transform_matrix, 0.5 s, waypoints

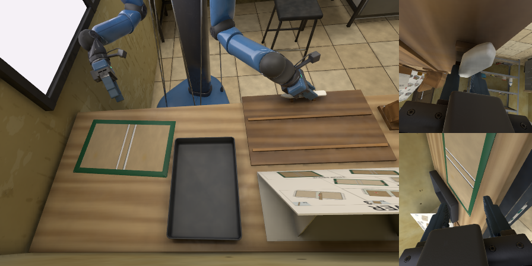R 472 -87 80, 63 60 -50, -36 -34 -87, 60. L 255 590 36, -23 73 -64, -95 -30 0, 23. Base. Camera 807 391 620, -43 -22 -88, -30 95 -9
right matrix: 0.686 -0.364 0.630 0.472 -0.727 -0.340 0.596 -0.087 -0.002 -0.867 -0.498 0.080; gripper: 0.060
left matrix: 0.194 -0.953 -0.234 0.255 -0.611 -0.304 0.731 0.590 -0.768 0.001 -0.641 0.036; gripper: 0.023
base: 0.000 0.000 0.000

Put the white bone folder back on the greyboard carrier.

right matrix: 0.687 -0.363 0.629 0.472 -0.726 -0.341 0.597 -0.087 -0.002 -0.867 -0.498 0.080
left matrix: 0.195 -0.953 -0.234 0.256 -0.611 -0.304 0.731 0.590 -0.767 0.000 -0.641 0.028; gripper: 0.000
